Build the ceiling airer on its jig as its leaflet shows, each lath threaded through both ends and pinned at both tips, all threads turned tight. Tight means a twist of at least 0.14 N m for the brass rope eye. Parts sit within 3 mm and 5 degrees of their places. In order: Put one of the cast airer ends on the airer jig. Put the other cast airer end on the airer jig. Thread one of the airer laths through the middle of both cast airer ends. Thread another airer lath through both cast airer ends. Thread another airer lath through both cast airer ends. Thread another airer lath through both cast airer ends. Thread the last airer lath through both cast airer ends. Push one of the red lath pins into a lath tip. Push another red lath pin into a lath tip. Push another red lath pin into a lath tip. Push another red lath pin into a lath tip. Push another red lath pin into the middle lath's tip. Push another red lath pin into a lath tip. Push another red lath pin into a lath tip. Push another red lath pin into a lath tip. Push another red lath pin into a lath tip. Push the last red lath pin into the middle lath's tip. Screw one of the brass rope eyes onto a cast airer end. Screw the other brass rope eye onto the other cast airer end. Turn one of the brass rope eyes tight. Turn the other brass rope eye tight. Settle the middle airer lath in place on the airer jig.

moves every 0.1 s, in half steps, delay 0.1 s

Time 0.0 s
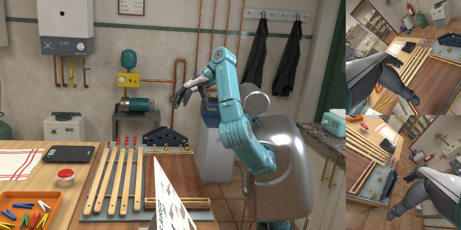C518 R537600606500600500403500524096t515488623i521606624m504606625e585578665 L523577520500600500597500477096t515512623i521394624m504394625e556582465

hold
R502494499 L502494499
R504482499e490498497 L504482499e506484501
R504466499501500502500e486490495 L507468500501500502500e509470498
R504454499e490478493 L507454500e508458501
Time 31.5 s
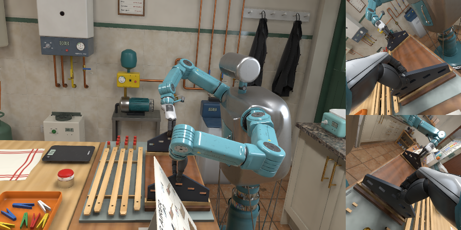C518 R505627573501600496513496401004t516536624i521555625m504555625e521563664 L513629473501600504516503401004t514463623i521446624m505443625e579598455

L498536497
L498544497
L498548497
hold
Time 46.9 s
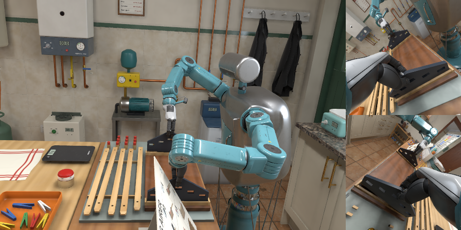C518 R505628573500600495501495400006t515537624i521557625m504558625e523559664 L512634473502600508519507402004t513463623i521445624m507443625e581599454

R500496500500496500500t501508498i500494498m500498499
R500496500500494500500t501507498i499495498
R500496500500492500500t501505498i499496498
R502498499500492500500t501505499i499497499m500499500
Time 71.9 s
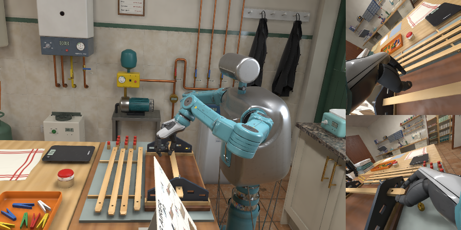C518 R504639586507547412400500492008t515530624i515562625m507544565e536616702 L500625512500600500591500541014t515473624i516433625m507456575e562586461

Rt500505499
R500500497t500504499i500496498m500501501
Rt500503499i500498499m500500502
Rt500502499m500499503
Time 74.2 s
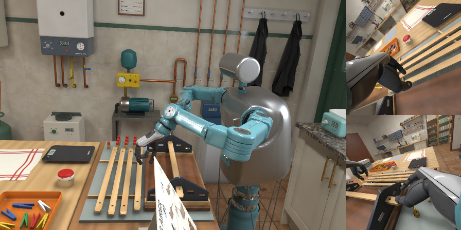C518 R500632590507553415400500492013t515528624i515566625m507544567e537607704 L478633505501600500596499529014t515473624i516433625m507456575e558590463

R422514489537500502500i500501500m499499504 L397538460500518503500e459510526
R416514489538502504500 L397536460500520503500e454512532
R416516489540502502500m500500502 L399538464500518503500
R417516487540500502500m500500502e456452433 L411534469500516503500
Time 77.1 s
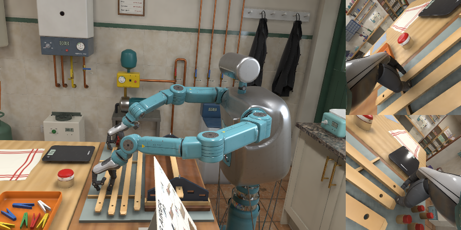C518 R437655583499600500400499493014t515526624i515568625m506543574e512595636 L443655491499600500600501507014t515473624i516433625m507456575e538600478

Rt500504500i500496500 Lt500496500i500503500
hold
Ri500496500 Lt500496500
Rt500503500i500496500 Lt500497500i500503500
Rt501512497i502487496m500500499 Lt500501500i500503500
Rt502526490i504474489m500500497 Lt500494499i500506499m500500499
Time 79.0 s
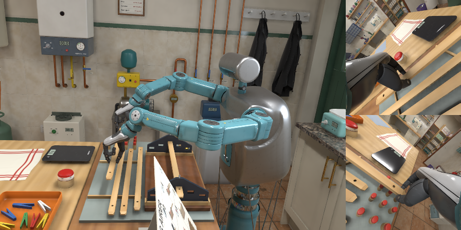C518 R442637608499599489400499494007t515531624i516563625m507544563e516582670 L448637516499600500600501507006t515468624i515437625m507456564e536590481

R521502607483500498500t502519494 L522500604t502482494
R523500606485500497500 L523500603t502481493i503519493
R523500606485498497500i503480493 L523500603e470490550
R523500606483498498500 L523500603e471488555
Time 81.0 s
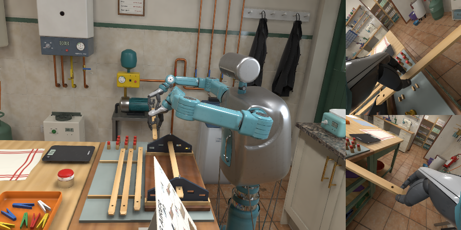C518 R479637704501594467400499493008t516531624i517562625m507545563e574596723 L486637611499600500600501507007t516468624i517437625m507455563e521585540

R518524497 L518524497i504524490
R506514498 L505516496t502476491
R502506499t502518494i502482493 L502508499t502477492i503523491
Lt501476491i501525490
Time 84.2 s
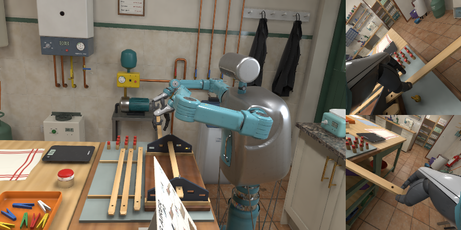C518 R485642695503594466400500492008t515531624i515563625m507545563e579597724 L492632603500600500600500509017t515476624i516431625m506457573e520584532

R507500414 L498470408500490500500t500498500i499501500m500500501
R507502397500498500500 L496490392500488500500t500493499i500505499m500499500
R506500390t502516495i503484494 L496496390500488500500t501487497i502512497m500500497e517498404
R510500387498496501500 L496498390499488498500t500502500i500499500m500500501e524496406
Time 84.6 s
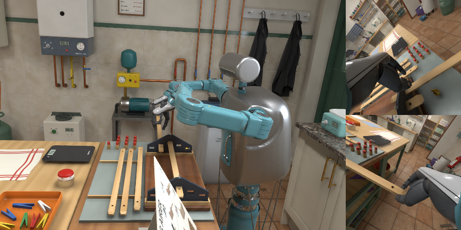C518 R486642677503594466400500492008t516531624i515562625m507545563e577597724 L491626583500600500599500516009t515470624i515435625m506457574e522581517

R510500387 L498498391499488498500t500506501m500500501
R510502387t502519494i503482494 L498500391499488498500
R507500387499498498500t502521493i503480493e430488481 L496500390499488498500
R508500388t502521492i503479492e425484474 L496498390499488498500i500499501
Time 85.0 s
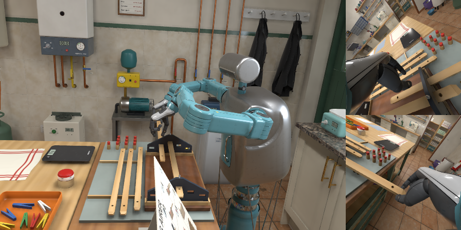C518 R488643653503594466401499490008t516531624i516562625m507545563e567597722 L491625560500600500597500525013t515473624i515433625m506457574e528582497

R508500388500498500500t501520493i503479492 L496498390498488501500
R510502387t501519493i503480492 L496498392498488501500
R508502388498498501500t501518494i503481493 L496500392499488498500e561508431
R508500388 L495500391499488498500e564508436
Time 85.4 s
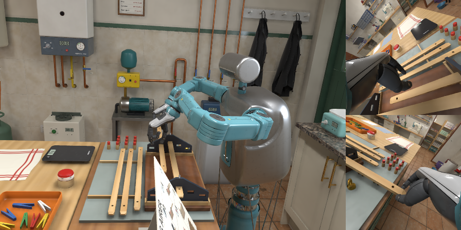C518 R490643630504594466401500488007t516532624i515562625m507545563e550594715 L490625537500600500594500533014t515474624i515432626m506457574e539584479

R509500390499498498500t501518494i503482494 L499498393500488500500e566510442
R509502403499496498500 L498498408500490500500
R505502421500498500500 L497498427500492500500
R504500449 L498500454
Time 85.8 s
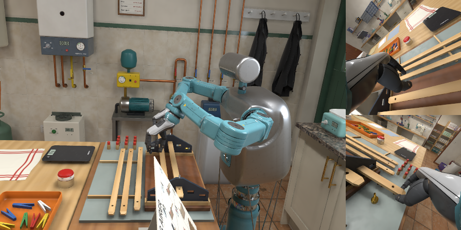C518 R492643608505594466401500487007t516532624i515563625m507545563e532593701 L490625516501600500592499540014t515474624i515432626m506457574e552586467

R503500470t501516495i503483494e480494477 L499500473498498501500
R500500487 L499500488498498501500
L500500497
L500500500
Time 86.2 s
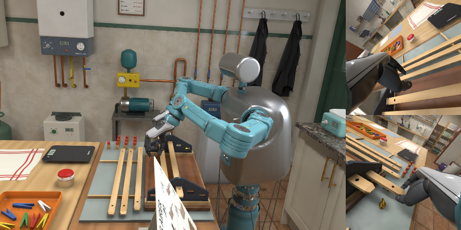C518 R492643602504594466401500487008t516531624i515563625m507545563e527593694 L489625511500600500591500542014t515474624i515432626m506457574e557587464

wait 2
R502500496
R501498492503500500500
R502498489
R500500487
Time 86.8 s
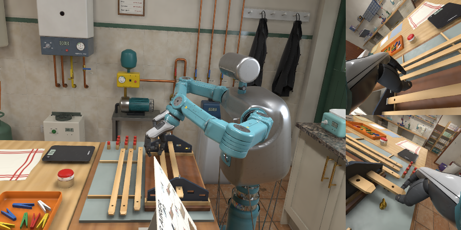C518 R492643602504594467401500487008t516531624i515563625m507545563e526592694 L489625511500600500591500542014t515474624i515432626m506457574e557587464

R503502488
R502500489
hold
hold
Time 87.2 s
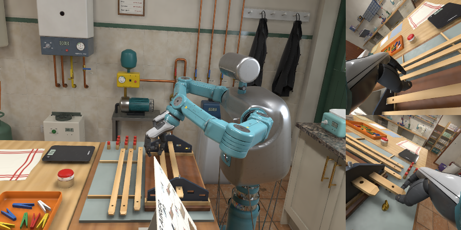C518 R492643599504594467401500487008t516531624i515563625m507545563e524592691 L489625511500600500591500542014t515474624i516432626m506457574e557587464

hold
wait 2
R501502492497506500500t500509498i502491498
R502502486494510499500t501500500i500499500
R502502486486508498500t500499500i500501500
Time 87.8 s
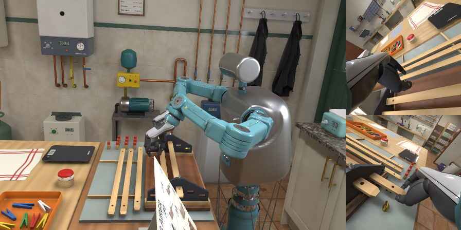C518 R492643598503594467401499489008t516531624i516563625m507545563e524593690 L489625511500600500591500542014t515474624i515432626m506457574e557587464

R502502489475502497500t500501500
R500504490468500497500t500501500i500499500
R499504488465500497500
R500504487463500498500t500502499e523538527
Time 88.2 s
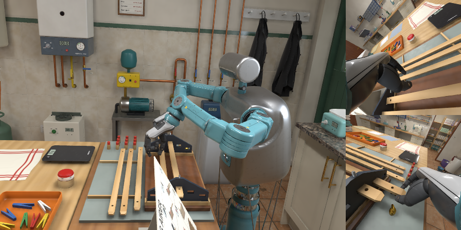C518 R493643595504588452400500492010t516530625i515565626m507545563e526597693 L489625511500600500591500542014t515474624i515432626m506457574e557587464

R502504489462500496500i500498499e525536526
R502504489462500496500e525540523
R500504487460500498500i500497499e525546519
R500506487462500499500
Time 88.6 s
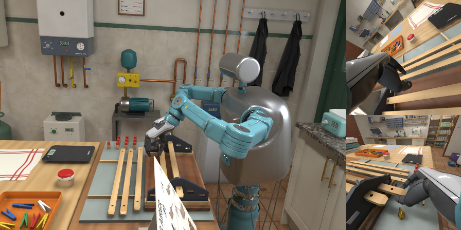C518 R493643592506572431400501492010t516530624i515564625m507545563e530605698 L489625511500600500591500542014t515474624i516432626m506457574e557587464

R500506487463500498500t500503499i501496499m500499511
R502504486470500497500t500507498i501492498m500499509
R502504483479500499500t501512497i502488497m500500504
R501502482487500500500t501513497i502487496m500500497
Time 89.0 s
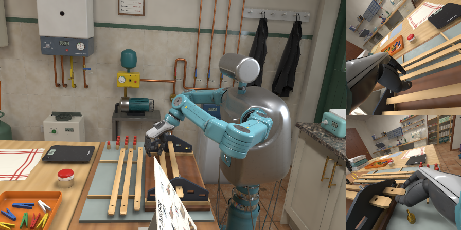C518 R493643588507552415400500492009t516530624i515563625m507543570e535616701 L489625511500600500591500542014t515474624i515432626m506457574e557588464

R501500482
R500500490497502500500t500510497i501490497m500500497
Rt500508498i501492498m500500497
R500500500500500500500t500506498i501494498m500500497
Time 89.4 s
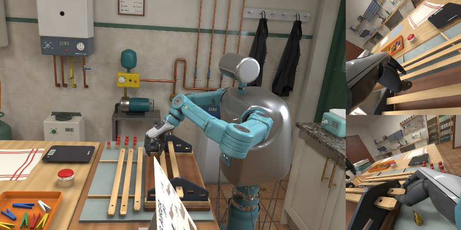C518 R493643585507547412400500492008t516531624i515563625m507544567e535620699 L489625511500600500591500542014t515474624i515432626m506457574e557588464

Rt501505499i501495499m500501498
Rt501504499i501496499
Rm500501500
Rt500505499m500500501
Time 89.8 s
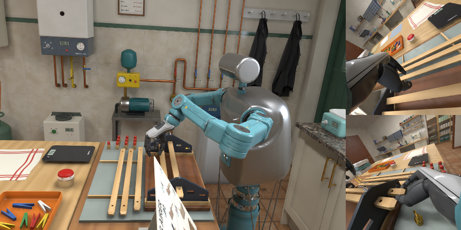C518 R493643585507547412400500492009t516530624i515563625m507544564e535620699 L489625511500600500591500542014t515474624i516432626m506457574e557588464

hold
Rt500504499
Rt500502499i500498499
Rt501500500i500499500
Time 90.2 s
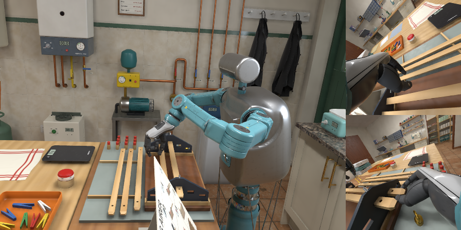C518 R493643585507547412400500492009t516530624i516564625m507544565e535620699 L489625511500600500591500542014t515474624i516432626m506457574e557588464

Rt500499500i500501500
Rt500498500i500502500m500500499
Rt500498500i500502500
hold
R500496507 L490502497500502500500
R500488523 L474508489500506500500
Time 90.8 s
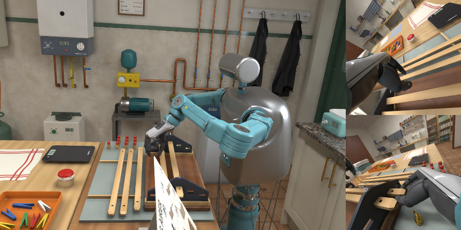C518 R493643585507547412400500492013t516528624i515566625m507544564e535620699 L489625511500600500591500542014t515474624i515432626m506457574e557588464

R496478528m500500502 L449516479500510500500
R490472520503500500500t500499500i500501500m500499505 L426524469500514500500e488506507
R471470505510500500500m499500506 L408530462500518500500
R445474494518500501500e459438476 L403530458501520502500
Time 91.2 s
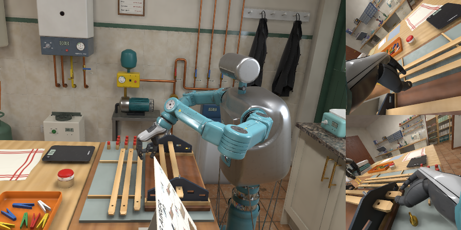C518 R492639589507547412400500492013t516527624i515567625m507544566e537615702 L480628507501600500593499536014t515474624i516432626m506457574e555589465

R420478488526500501500m499501504e446424458 L401532460501520502500
R405476484532502503500m500500502e443416445 L401532460500520503500
R398472485535502503500m500500502 L401530460500520503500
R397472483537500502500m500500502 L403530458500520503500
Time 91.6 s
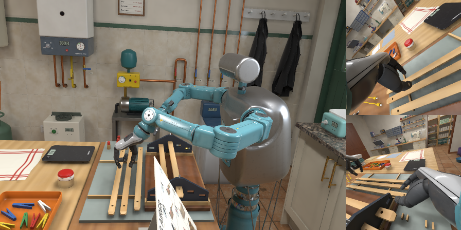C518 R477635587506562422400500492014t515527624i516568625m506544571e526601694 L459634498501600500598499522014t515474624i516432626m506457574e547592470

R397472483537502502500 L409528464500518503500
R397474483535502503500m500500502 L424524470500514503500
R397478483535502503500 L446516478500510503500
R395482482535502503500 L466510485500506503500
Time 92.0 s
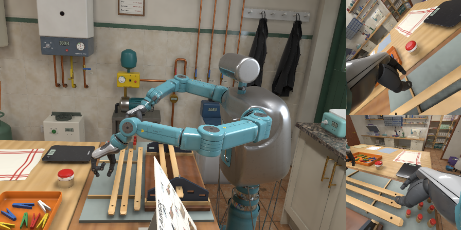C518 R455630585505580440400500493014t515527624i516568625m506544573e517587677 L441640491501600500600499510014t515474624i516432626m506457574e536596481

R404500480532502503500 L482506493500504503500
R417532483530502503500
R439556489522502503500
R465564494512500503500e496532442 L498500501
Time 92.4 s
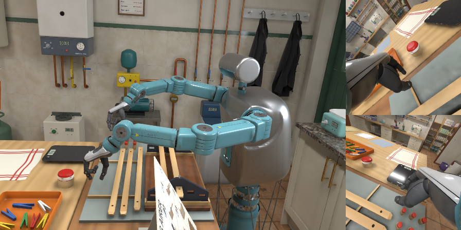C518 R435630582503592460400501493014t516527624i516568625m506544574e512587652 L436642489500600500600500506014t515474624i516432626m506457574e532597486

R484554499
R496538501
R498522501
hold
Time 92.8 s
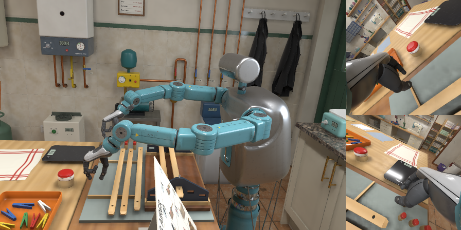C518 R430640581502594465400500493014t515527624i516568625m506544574e511592645 L436642489500600500600500506014t515474624i516432626m506457574e532597486

R500504500
hold
hold
B498500500
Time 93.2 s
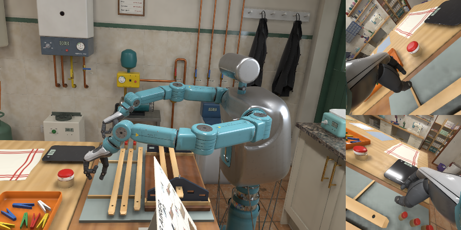C518 R430642581502594465400500493014t515527624i516568625m506544574e511593645 L436642489500600500600500506014t515474624i516432626m506457574e532597486

B490500501
B476499503
B464498505
B461498505
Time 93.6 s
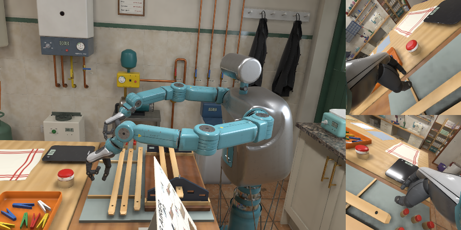C518 R434642581503594465400500493014t515527624i516568625m506544574e516593645 L440642488500600500600500506014t515474624i516432626m506457574e537597486

B471498503
R496504498502500499500 B488499501
hold
R494504499
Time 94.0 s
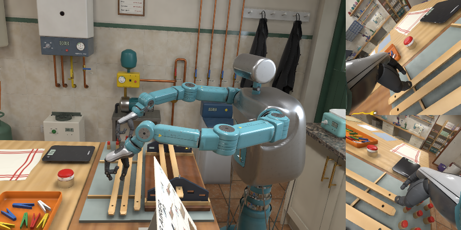C518 R448641581502594466400499492014t515527624i516568625m506544574e528593645 L455641488499600500600501508014t515474624i516432626m506457574e551597487

hold
hold
hold
hold
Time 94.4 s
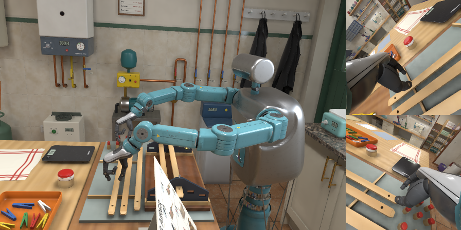C518 R447641580503594466400500492014t515527624i516568625m506544574e527593645 L454641488500600500600500508014t515474624i516432626m506457574e550597487

hold
hold
hold
R500502500 L500502500
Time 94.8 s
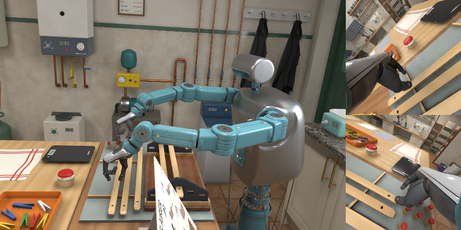C518 R447642580503594466400500492014t515527624i516568625m506544574e527593645 L454642488500600500600500507014t515474624i516432626m506457574e550597487

R500512500 L500512500
R500524500 L502524499
R499526498 L500524497
R500520500 L499518498
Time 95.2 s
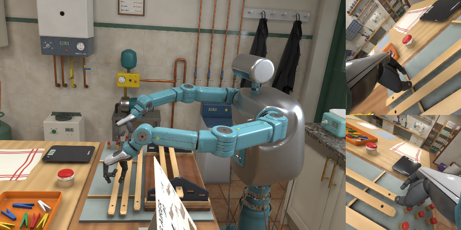C518 R447645580503594466400500492014t515527624i516568625m506544574e527594645 L454645488500600500600500508014t515474624i516432626m506457574e550598486

R500510500 L500510500
hold
hold
hold
hold
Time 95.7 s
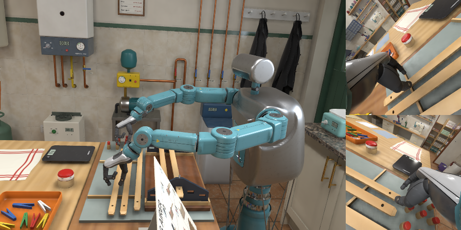C518 R447647580503594466400500492014t515527624i516568625m506544574e527596644 L454647488500600500600500507014t515474624i516432626m506457574e550599486

hold
hold
R498498501
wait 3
R499514498 L500514500
R499528498 L500526500500498500500
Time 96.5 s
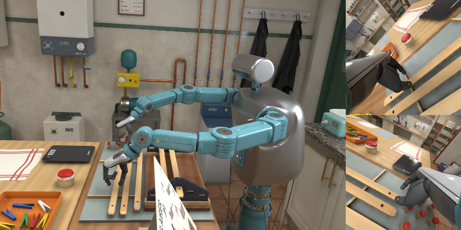C518 R447646581503594466400500492014t515527624i516568625m506544574e527596644 L454647488500600500600500507014t515474624i516432626m506457574e550599486

R500536500 L500534500
R498534501500502503500 L500534500
R500526500 L500526500
R500518500500500500500 L500516500
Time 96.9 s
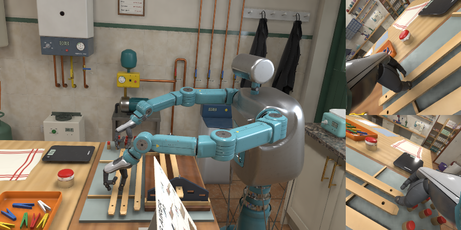C518 R446653580502594466400499492014t515527624i516568625m506544574e527599643 L454653488500600500600500508014t515474624i516432626m506457574e550602487

L500508500
hold
hold
Rt500502500i500497500 Lt500498500i500504499
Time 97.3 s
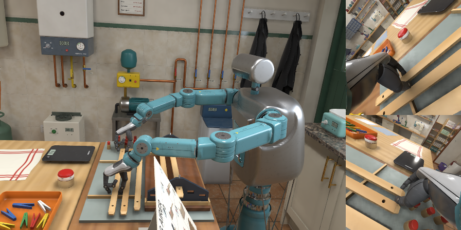C518 R446655580502594466400499492014t516527624i516568625m506544574e527601643 L454655488500600500600500508014t515474624i516432626m506457574e550603487

Rt500504500i500495500 Lt500495500i500506500
Ri500495500
Rt500504500i500496500 Lt500496500
Rt500506499i501493498 Lt501488497i502512496m500500499
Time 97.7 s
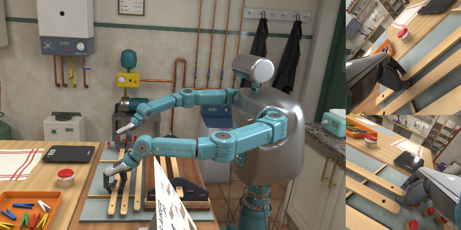C518 R446655580502594466400499492010t516530624i516564626m506544574e527601643 L454655488500600500600500508009t515471625i515437626m506457574e550603487

Rt501519493i503480492m500500497 Lt502476491i504524490m500500497
R500498500t503529488i505470486 L500496500t502475490i504524489
R502480499t502526490i504475489m500500497 L498478501t502477492i503522491m500500497
R504458505i504475489m500500497 L501456504t502479493i504520492m500500497
R507444522m500500497 L505444524m500500497
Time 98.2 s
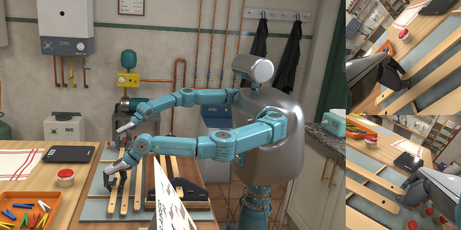C518 R446653580502594466400500492007t516531624i518562625m506544571e527600643 L454652488500600500600500508007t515469624i515439625m507456571e550603487

R516444543t501524491i501476490m500500497e501452564 L514444547t502480494i503518494m500500497
R523458573t501523492i500477491m500500497 L521458577t502482494i502517494m500500497
R530474593t501522492i501478491m500500497 L528474597i502516494m500500497e507478490
R532486604t503520493i504480492m500500497 L532484604t502485496i503515495m500500497e500482497
